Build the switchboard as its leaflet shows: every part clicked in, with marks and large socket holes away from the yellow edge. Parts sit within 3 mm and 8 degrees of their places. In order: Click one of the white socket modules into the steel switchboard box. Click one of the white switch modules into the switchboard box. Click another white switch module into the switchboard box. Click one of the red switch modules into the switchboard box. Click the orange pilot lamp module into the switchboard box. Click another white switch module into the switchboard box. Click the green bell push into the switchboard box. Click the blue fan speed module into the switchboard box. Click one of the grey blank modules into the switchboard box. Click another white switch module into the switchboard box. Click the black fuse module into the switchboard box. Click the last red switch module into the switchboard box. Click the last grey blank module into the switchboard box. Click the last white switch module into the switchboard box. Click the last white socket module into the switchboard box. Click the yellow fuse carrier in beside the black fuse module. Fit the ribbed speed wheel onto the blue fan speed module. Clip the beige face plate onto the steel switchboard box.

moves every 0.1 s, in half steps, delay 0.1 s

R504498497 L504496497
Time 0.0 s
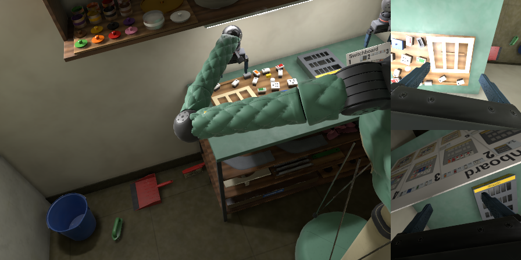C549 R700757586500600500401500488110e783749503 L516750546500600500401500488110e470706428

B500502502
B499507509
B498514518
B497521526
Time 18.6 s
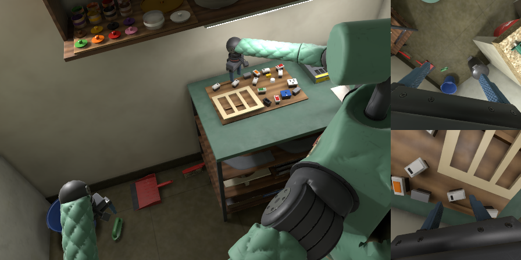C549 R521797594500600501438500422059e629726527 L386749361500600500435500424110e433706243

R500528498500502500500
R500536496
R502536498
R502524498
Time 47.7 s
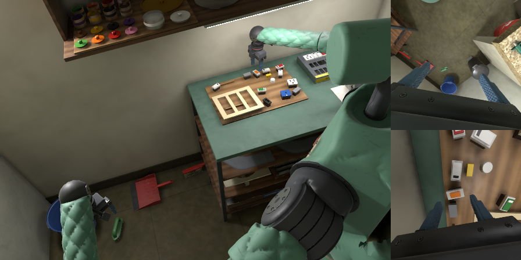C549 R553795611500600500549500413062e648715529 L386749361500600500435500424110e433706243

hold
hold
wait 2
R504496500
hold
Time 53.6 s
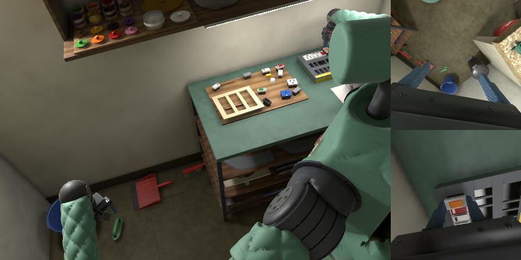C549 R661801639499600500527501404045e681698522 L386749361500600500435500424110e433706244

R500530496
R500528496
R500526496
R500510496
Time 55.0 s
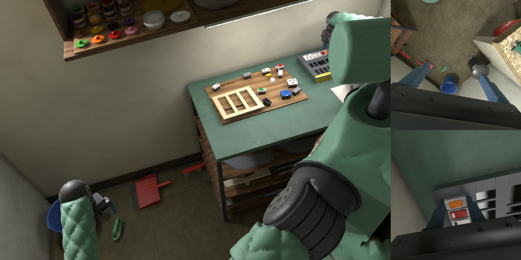C549 R661803639499600500527501404045e680700522 L386749361500600500435500424110e433706244

hold
R502494496500500500510
hold
hold
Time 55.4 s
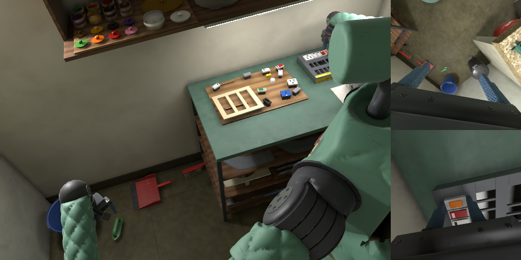C549 R661803639499600500527501404055e680700522 L386749361500600500435500424110e433706244

R500494496
R500492496500500500507
R500480496
R496464494500502500500
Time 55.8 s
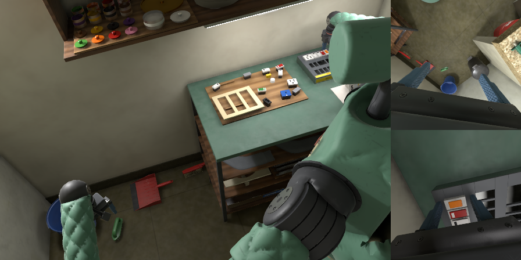C549 R661802638499600500527500404062e681699522 L386749361500600500435500424110e433706244

R469448487500506500500
R441442479500510500500
R412456470500514500500
R394478465500516502500e490498506
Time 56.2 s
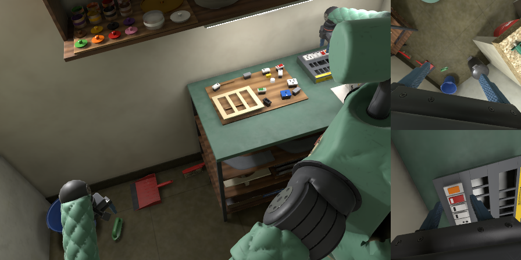C549 R652792636500600500521501402062e686691521 L386749361500600500435500424110e433706244

R384490465500520502500e480508509
R384494465500522500500
R384496463498522500500
R386494463500522502500
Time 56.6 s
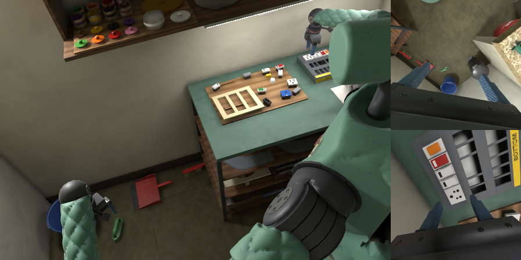C549 R626791628500600501506501400062e682693523 L386750361500600500435500424110e433706244

R388494465500522502500
R386494463500524500500
R388496465500524500500
R384496465500526500500
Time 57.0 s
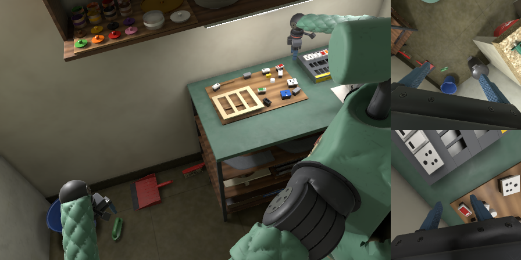C549 R598790620499600501486501401062e675699525 L386749361500600500435500424110e433706244

R384496463500526500500
R386494465500526500500
R388494465500526502500
R384496463500526502500e423542514
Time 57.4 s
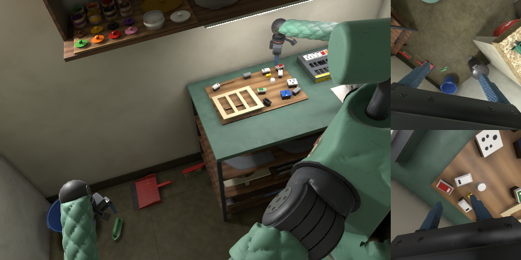C549 R576790614500600501468500405062e664708527 L386749361500600500435500424110e433706244

R384496463500524500500
R384494463500524500500
R386496463500526500500
R386496465500524500500
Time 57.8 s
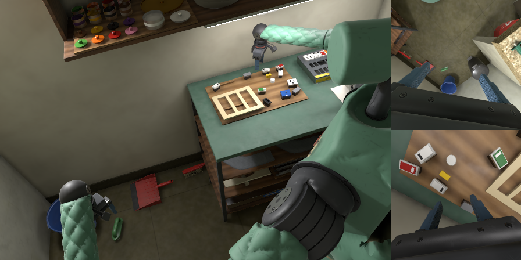C549 R550790606499600501450500413062e648716529 L386749361500600500435500424110e433706244

R386496465500524502500
R386494465500524502500
R390494467500522500500e394524501
R386496465500520500500e388522499
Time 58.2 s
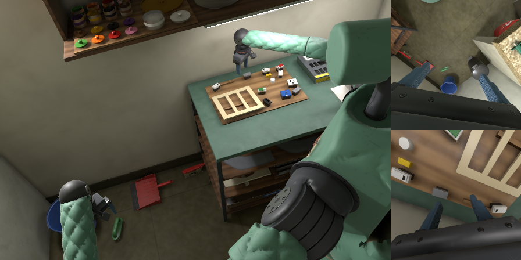C549 R524790599499600500435500424062e628722529 L386750361500600500435500424110e433705243

R390498467500520500500e390520495
R392502465500518500500
R409504472500514500500
R431512477500512502500
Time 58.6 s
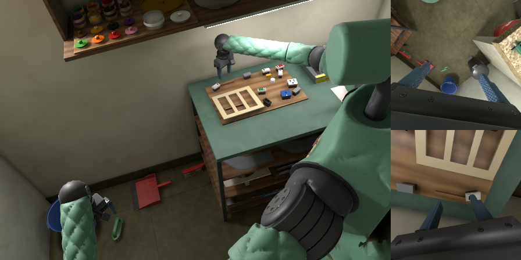C549 R498791591500600500424500435062e609726528 L386750361500600500435500424110e433706243

R461516488
R488518495
R504512500
hold
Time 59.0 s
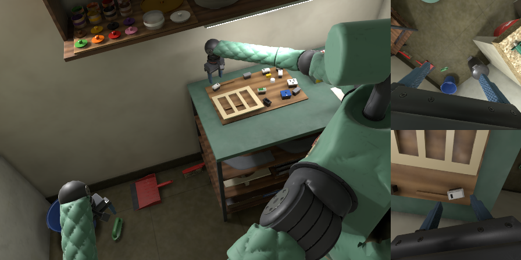C549 R493794590499600500422499437062e604728526 L386750361500600500435500424110e433705243

hold
hold
hold
hold
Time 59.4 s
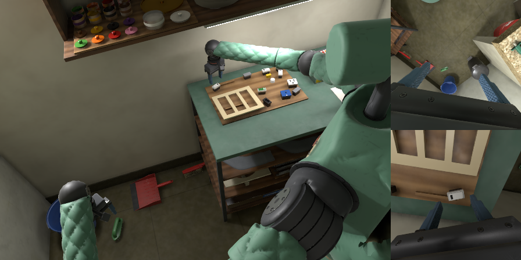C549 R493794590499600500422499437062e604728526 L386750361500600500435500424110e433706243

R502500504
R504500504
hold
hold
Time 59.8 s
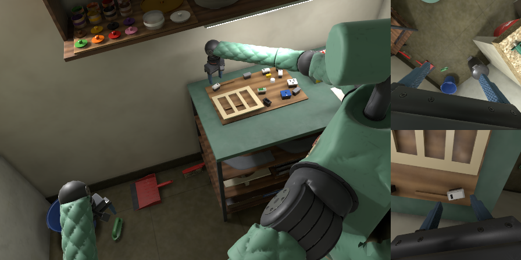C549 R493795590499600500422499437062e603728526 L386750361500600500435500424110e433705243

hold
R500522500500504498500
R498546502
R500550500
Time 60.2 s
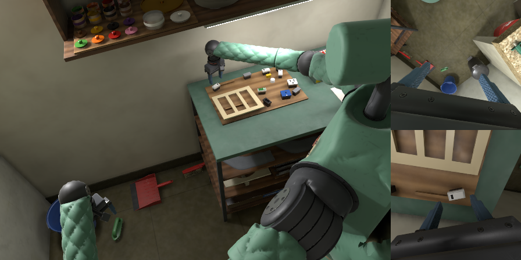C549 R492800590500600500421500438062e601730525 L386750361500600500435500424110e433706243

R504538502500502500500
R502522500
R504510500502500500460
R504500500502500500460
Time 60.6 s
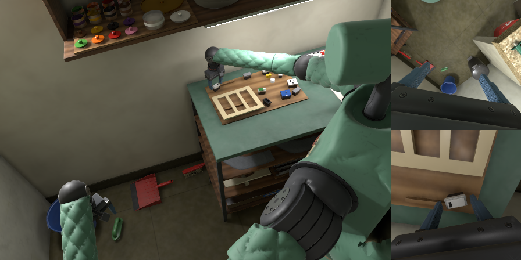C549 R492806590500600500421500439062e599732523 L386750361500600500435500424110e433705243

R504498500500500500460
R502496500500500500460
R502498500500500500490
R502498500500500500490
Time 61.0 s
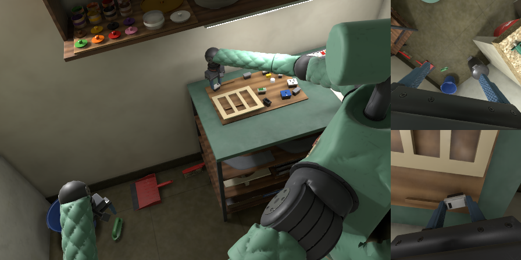C549 R492806590500600501421501439045e599732523 L386750361500600500435500424110e433705243

R504496500500500502490
R504482500
R506462500500500500500
R514434501500498500500
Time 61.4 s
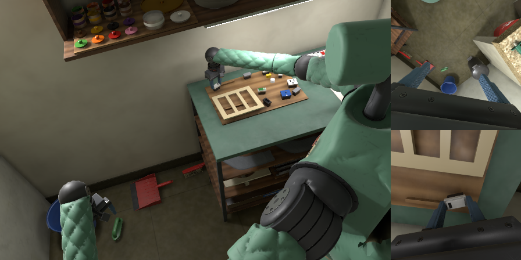C549 R492803590500600501421501439045e601731524 L386750361500600500435500424110e433705243

R530414505500492500500e521468521
R567428511498486500500e551468522
R601452515498480500500e577474516
R619480516498476500500
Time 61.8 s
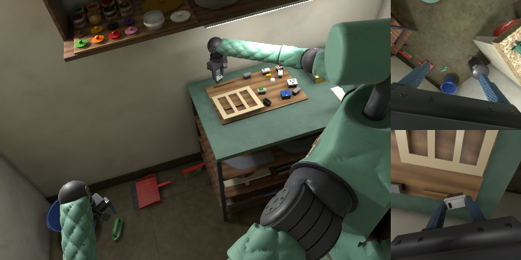C549 R505788592500600501428501431045e616724529 L386750361500600500435500424110e433705243

R623492520498474500500
R623498520500472500500
R623498518500472500500
R623498518500470500500
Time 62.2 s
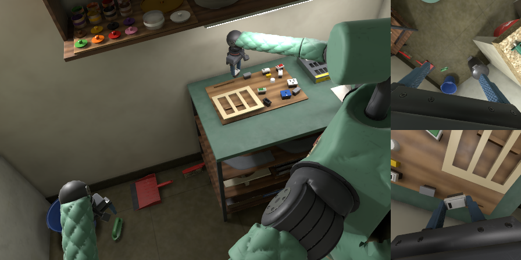C549 R529787596500600501441501419045e640719529 L386749361500600500435500424110e433705243

R621498518500470498500
R617496517498470500500
R617496517498470500500
R619498516500470500500e566456495
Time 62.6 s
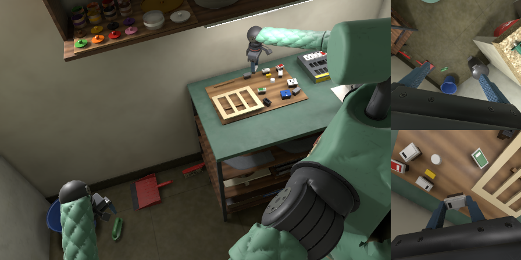C549 R555787601500600500462500408045e660710527 L386749361500600500435500424110e433706243

R621498518500468500500
R617496516500468500500
R619496516500470500500
R621496516500470500500
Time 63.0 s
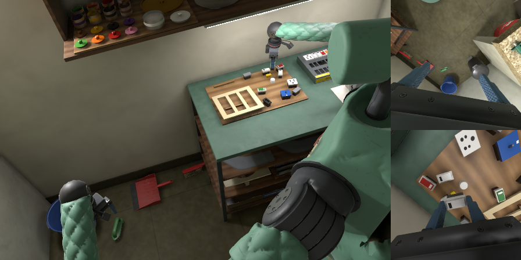C549 R581788605500600500486500401045e677697525 L386749361500600500435500424110e433706244

R617496516500472498500
R619494516500472498500
R619496516500472500500
R621498516500474500500
